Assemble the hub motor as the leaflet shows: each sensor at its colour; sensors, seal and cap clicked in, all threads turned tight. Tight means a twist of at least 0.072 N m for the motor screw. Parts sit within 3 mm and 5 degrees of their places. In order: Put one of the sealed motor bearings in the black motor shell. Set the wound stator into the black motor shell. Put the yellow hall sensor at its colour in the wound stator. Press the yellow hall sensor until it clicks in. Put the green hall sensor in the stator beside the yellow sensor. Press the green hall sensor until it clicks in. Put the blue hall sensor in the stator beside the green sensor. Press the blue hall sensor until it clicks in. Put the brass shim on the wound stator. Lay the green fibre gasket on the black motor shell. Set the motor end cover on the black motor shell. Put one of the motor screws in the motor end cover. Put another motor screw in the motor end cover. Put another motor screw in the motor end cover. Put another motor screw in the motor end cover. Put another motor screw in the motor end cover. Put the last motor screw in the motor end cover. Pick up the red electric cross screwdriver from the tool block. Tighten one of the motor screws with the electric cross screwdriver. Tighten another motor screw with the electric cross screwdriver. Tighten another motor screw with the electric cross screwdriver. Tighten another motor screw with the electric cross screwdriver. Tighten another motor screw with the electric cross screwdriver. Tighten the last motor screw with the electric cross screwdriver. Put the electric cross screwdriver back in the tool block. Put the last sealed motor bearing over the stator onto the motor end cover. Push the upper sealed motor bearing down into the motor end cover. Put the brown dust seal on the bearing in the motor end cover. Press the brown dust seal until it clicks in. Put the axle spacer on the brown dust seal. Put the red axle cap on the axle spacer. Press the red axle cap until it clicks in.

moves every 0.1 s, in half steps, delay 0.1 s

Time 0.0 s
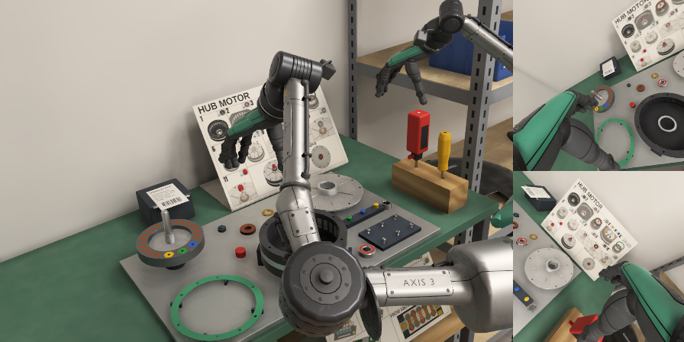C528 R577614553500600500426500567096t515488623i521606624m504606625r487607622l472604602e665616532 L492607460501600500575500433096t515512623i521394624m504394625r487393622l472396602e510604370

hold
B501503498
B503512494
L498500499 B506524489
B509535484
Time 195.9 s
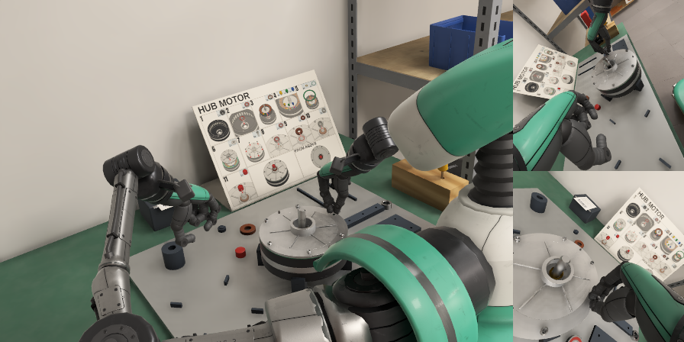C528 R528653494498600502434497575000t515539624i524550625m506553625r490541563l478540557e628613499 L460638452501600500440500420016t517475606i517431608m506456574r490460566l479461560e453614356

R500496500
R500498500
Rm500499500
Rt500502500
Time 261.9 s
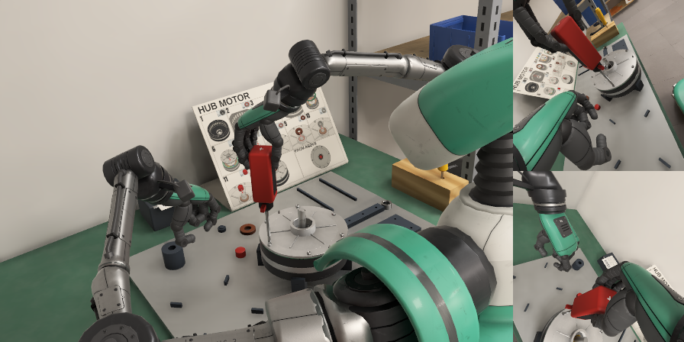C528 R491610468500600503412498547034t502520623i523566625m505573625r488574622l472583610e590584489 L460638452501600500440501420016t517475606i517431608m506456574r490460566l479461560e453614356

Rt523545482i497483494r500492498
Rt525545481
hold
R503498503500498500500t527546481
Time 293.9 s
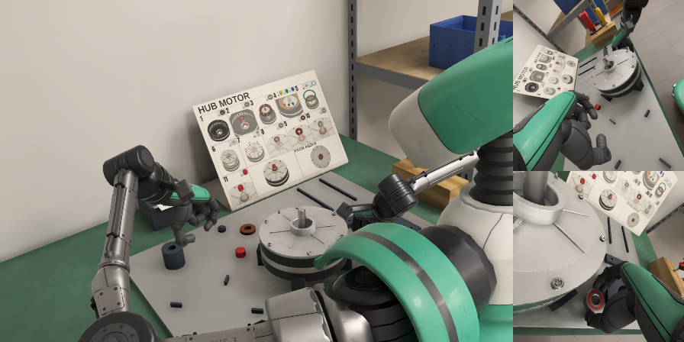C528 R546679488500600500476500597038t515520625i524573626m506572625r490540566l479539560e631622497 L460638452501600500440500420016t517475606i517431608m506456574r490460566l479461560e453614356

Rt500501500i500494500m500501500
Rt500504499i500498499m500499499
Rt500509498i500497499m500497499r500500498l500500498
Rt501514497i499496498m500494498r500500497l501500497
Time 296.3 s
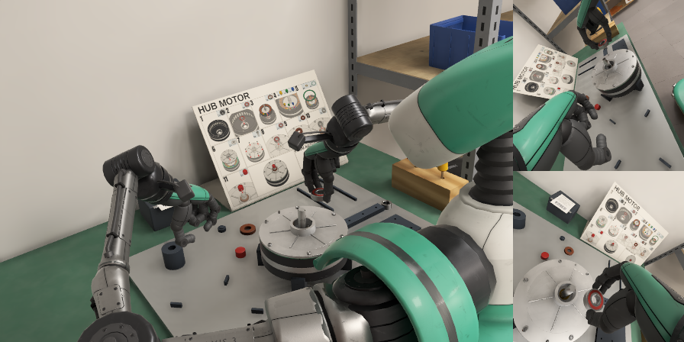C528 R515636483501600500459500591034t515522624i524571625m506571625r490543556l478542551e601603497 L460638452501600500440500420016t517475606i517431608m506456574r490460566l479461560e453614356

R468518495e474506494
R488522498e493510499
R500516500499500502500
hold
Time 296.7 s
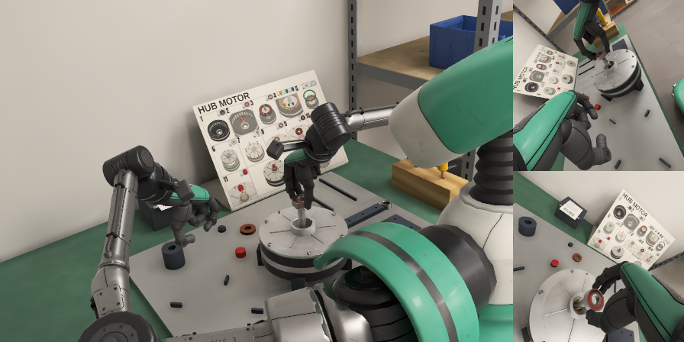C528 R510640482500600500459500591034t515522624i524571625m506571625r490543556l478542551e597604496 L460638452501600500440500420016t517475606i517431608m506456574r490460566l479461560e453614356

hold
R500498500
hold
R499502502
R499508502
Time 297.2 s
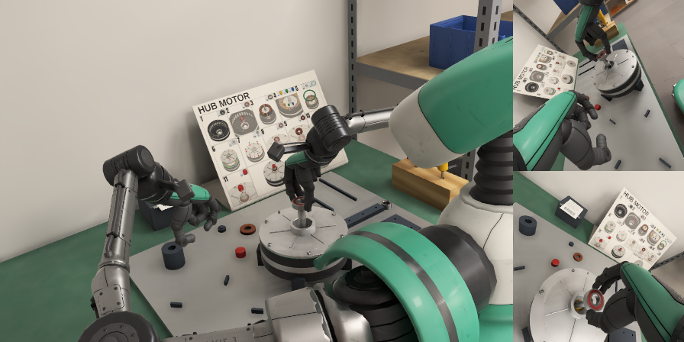C528 R510640482500600500459500591034t515522624i524571625m506571625r490543556l478542551e598604497 L460638452501600500440500420016t517475606i517431608m506456574r490460566l479461560e453614356

R499510502
R500510500
R502510501
R503510500
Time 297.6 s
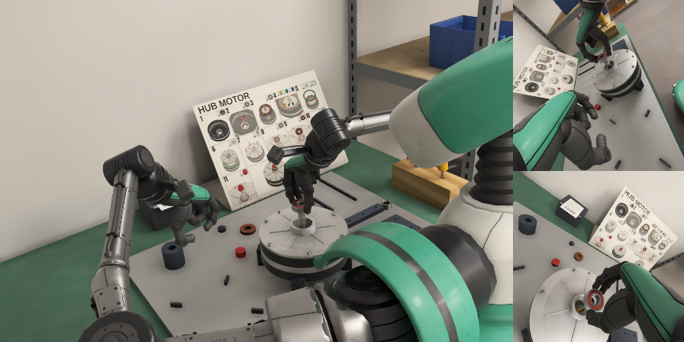C528 R510643482500600500459500591034t515522624i524571625m506571625r490543556l478542551e598606497 L460638452501600500440500420016t517475606i517431608m506456574r490460566l479461560e453614356

R501510498
R498510499
R500510500t502511498m500493498
R500510500
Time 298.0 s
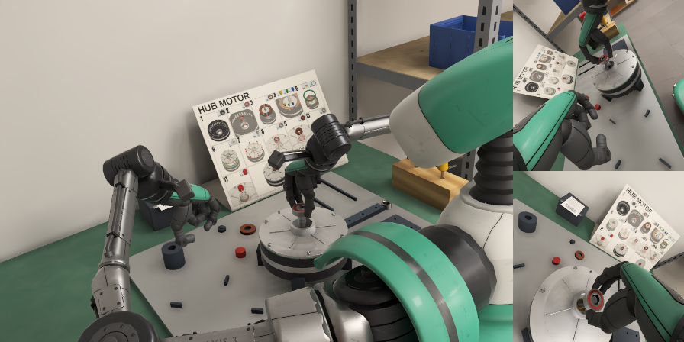C528 R510645482500600500459500591034t515522624i524571625m506571625r490543556l478542551e598607497 L460638452501600500440500420016t517475606i517431608m506456574r490460566l479461560e453614356

R501510498
R501510498
R500510500
R500512500
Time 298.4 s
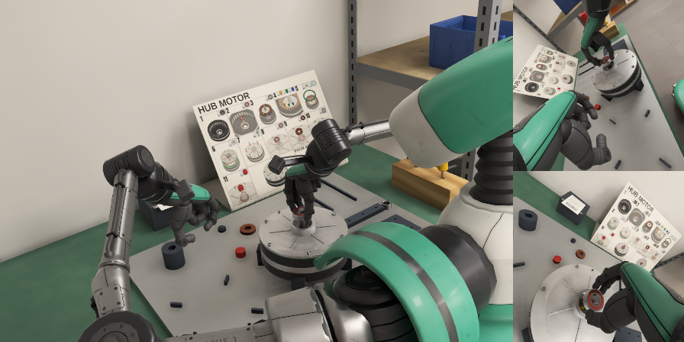C528 R510647482500600500459500591034t516522624i524571625m507570625r490543556l478542551e598608497 L460638452501600500440500420016t517475606i517431608m506456574r490460566l479461560e453614356

R500510500
R500510500
R500510500
R501510498
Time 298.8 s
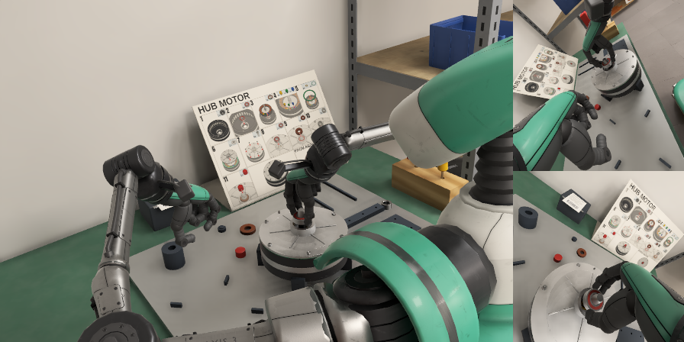C528 R510650482500600500459500591034t516522624i524571625m507570625r490543556l478542551e598609497 L460638452501600500440500420016t517475606i517431608m506456574r490460566l479461560e453614356

R501510498
R500510500
R500512500
R501516498
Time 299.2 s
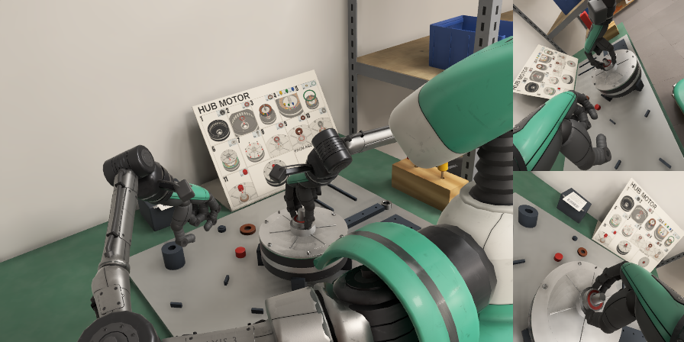C528 R510651482499600501459499591034t516521624i524571625m506570625r490543556l478542551e598610497 L460637452501600500440500420016t517475606i517431608m506456574r490460566l479461560e453614356

R501498498
Rt500512498m500495498
R499500502
R500500500500500500500
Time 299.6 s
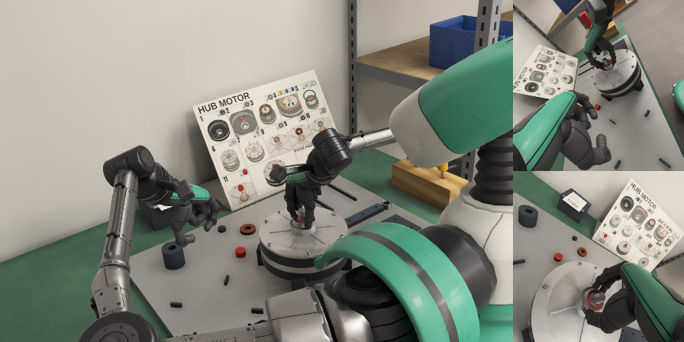C528 R510651482500600500459500591034t516521624i524570625m507570625r490543556l478542551e598610497 L460638452501600500440500420016t517475606i517431608m506456574r490460566l479461560e453614356

hold
hold
Rt500506499i500497499m500497499
R501498498t500499500i500499500m500499500
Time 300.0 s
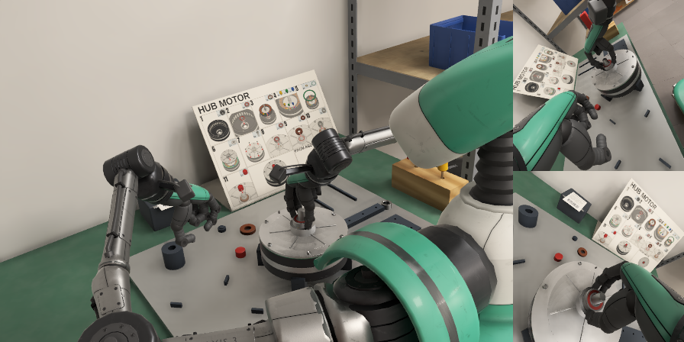C528 R510651482500600500459499591034t516521625i524571625m507570625r490543556l478542551e598610497 L460638452501600500440500420016t517475606i517431608m506456574r490460566l479461560e453614356

R501496498i500501500m500501500
R500494500t500499500i500502500m500502500
R500488500t500498500i500502500m500502500
R501482498t500497500i500503500m500503500
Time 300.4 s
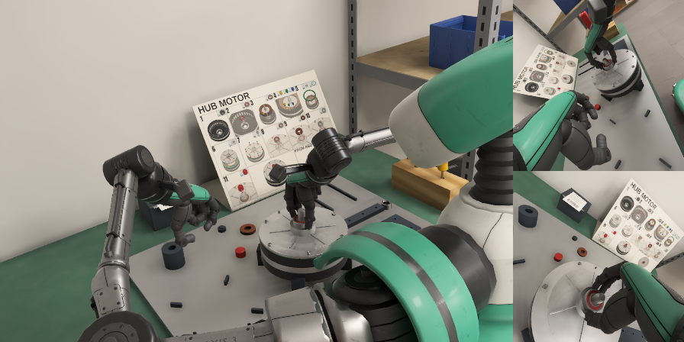C528 R510650482500600500459500591037t516519625i524572625m507572625r490543555l478542551e598610497 L460638452501600500440500420016t517475606i517431608m506456574r490460566l479461560e453614356

R501486498t500496500i500504500m500505500r500498504l500498502
R500494500t500498500i500504500l500499502
Rr500498507l500499504
Rl500499503
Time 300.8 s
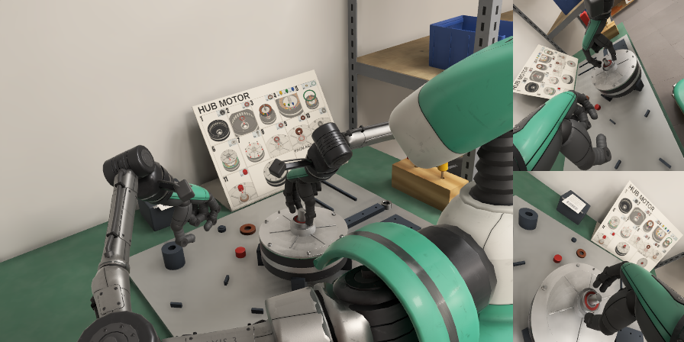C528 R510648482500600500459500591046t516516625i524577625m507577625r490541560l478541553e598609497 L460638452501600500440500420016t517475606i517431608m506456574r490460566l479461560e453614356

Rt499504500i500497500m500498500r500499506l501498506
R493498496t499506500i500495500m500496500
R485494496m500496500
R483494496t500505500i500495500m500496500
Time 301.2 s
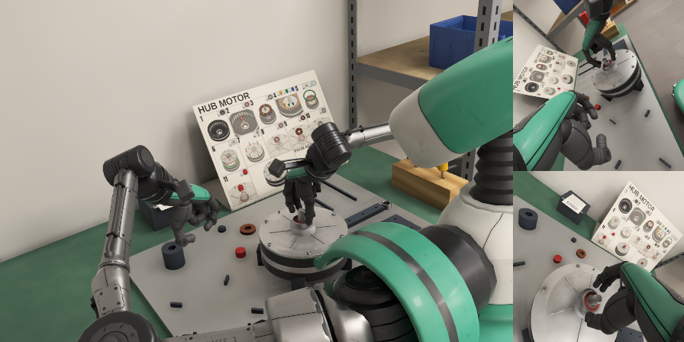C528 R509648482500600500459500591037t515521625i524573625m507574625r490540566l479539559e596609496 L460638452501600500440500420016t517475606i517431608m506456574r490460566l479461560e453614356

R487496497t500505500i500495500m500496500
R493498499t500505500i500495500m500496500
Rt500505500i500495500m500496500
R500498500t500505500i500495500m500496500
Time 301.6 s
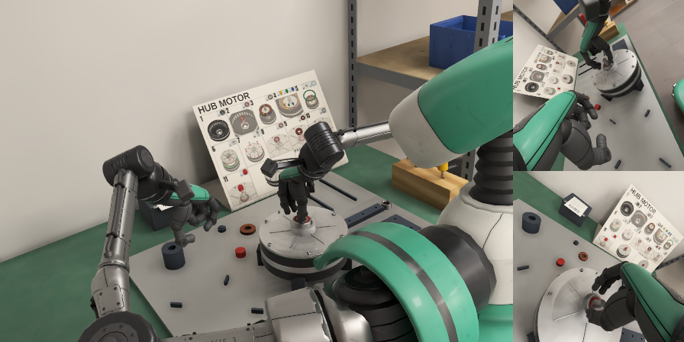C528 R507647482500600500459500591027t515526625i524568625m507569625r490540566l479539559e595608496 L460638452501600500440500420016t517475606i517431608m506456574r490460566l479461560e453614356

Rt500505500i500495500m500496500
Rt500505500i500495500m500496500
Rt500505500i500495500m500496500
Rt500505500i500495500m500496500
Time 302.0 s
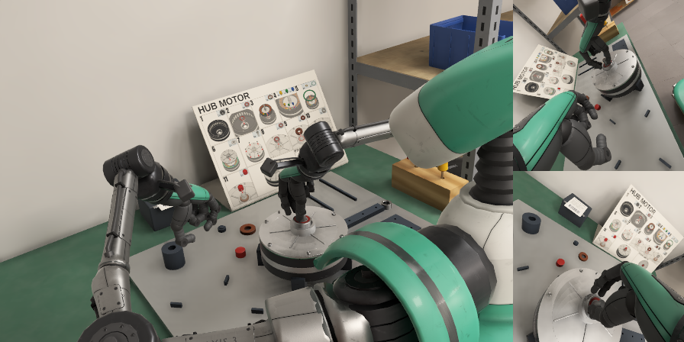C528 R507647481500600500459500591016t515532625i524561625m507564625r490540566l479539559e594608496 L460638452501600500440500420016t517475606i517431608m506456574r490460566l479461560e453614356

Rt500505500i500495500m500496500
R500504500t500505500i500495500m500496500
R500510500t500506500i500495500m500495500
R500512500t500500499i500494500m500495501
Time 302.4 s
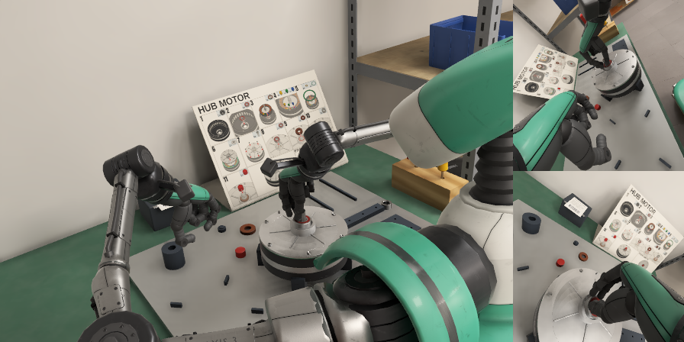C528 R507648481500600500459500591005t515538625i524555626m507559625r490540566l479539559e594609496 L460638452501600500440500420016t517475606i517431608m506456574r490460566l479461560e453614356

R503512500m500495500
R503512500t500503499i499499499m500500499
Rt500511498i498497499m499497498r500500499l500500499
R501504498t501517495i498495497m499494496r500500497l500500497
